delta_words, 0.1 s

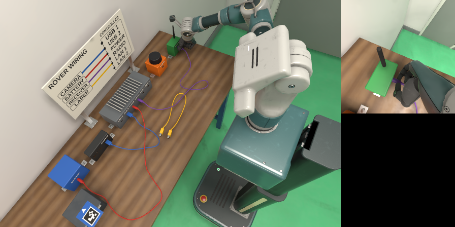R -43 949 922, -46 87 -14, 50 39 77, 0, tips 16 36 106, 19 56 108, 7 45 63, -10 43 56, -22 42 51. Base. Camera 1804, -9 88 47, 99 11 0

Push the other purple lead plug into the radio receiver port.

R left 2 up 1 tipaway 0t505520488i504480486m500500500r500500500l500500501
